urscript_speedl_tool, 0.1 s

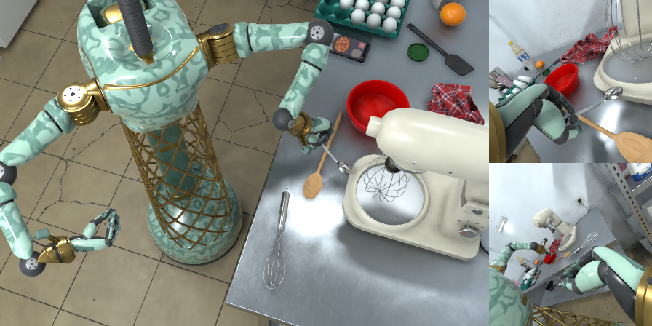R -346 1163 448, 39 5 92, 89 26 -39, 0, tips 11 34 104, 18 40 105, 3 41 105. L 165 1282 688, 15 98 -16, -78 2 -63, 0, tips 15 -28 91, 16 -44 92, 5 -33 62. Camera 2273, -3 90 44, 100 3 0

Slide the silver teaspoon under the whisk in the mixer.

speedl(in_tool([0.000, 0.000, 0.000, 0.00, 0.00, 0.00]), a=5) # right
rq_move(255) # right
set_thumb([0.000, 0.000, 0.000]) # right
set_index([0.000, 0.000, 0.000]) # right
set_middle([0.000, 0.000, 0.000]) # right
speedl(in_tool([0.003, -0.028, 0.016, 0.03, 0.00, -0.06]), a=5) # left
rq_move(255) # left
set_thumb([0.000, 0.000, 0.000]) # left
set_index([0.000, 0.000, 0.000]) # left
set_middle([0.000, 0.000, 0.000]) # left
